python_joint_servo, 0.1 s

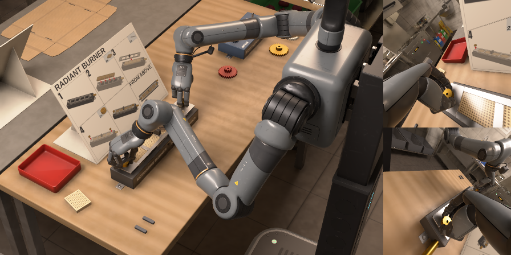R joints 44 40 -47 97 90 -76 -59, 516 -48 905, 2 0 -100, -33 95 0, 17, tips 17 28 124, 25 61 124, 6 62 125, -13 42 57. L joints 9 29 -22 110 -5 -94 72, 542 295 905, 1 -1 -100, -69 -72 0, 18, tips 17 -27 124, 25 -61 124, 6 -62 124, -13 -42 57. Torso joints 707. Camera -266 1338 2277, 35 -64 -69, -88 -48 0
right.servo_j([0.767, 0.700, -0.823, 1.686, 1.568, -1.326, -1.034])
right.gripper.move(0.017)
right.move_thumb(0.017, 0.028, 0.124)
right.move_index(0.025, 0.061, 0.124)
right.move_middle(0.006, 0.062, 0.125)
right.move_ring(-0.013, 0.042, 0.057)
left.servo_j([0.150, 0.499, -0.376, 1.927, -0.090, -1.647, 1.257])
left.gripper.move(0.018)
left.move_thumb(0.017, -0.027, 0.124)
left.move_index(0.025, -0.061, 0.124)
left.move_middle(0.006, -0.062, 0.124)
left.move_ring(-0.013, -0.042, 0.057)
torso.move(0.707)

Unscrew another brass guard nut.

right.servo_j([0.897, 0.591, -0.869, 1.475, 1.688, -1.565, -1.428])
right.gripper.move(0.002)
right.move_thumb(0.018, 0.043, 0.119)
right.move_index(0.024, 0.053, 0.123)
right.move_middle(0.006, 0.053, 0.122)
left.servo_j([0.258, 0.350, -0.361, 1.768, -0.237, -1.885, 1.525])
left.gripper.move(0.003)
left.move_thumb(0.019, -0.042, 0.119)
left.move_index(0.024, -0.054, 0.122)
left.move_middle(0.006, -0.054, 0.121)
left.move_ring(-0.013, -0.041, 0.058)
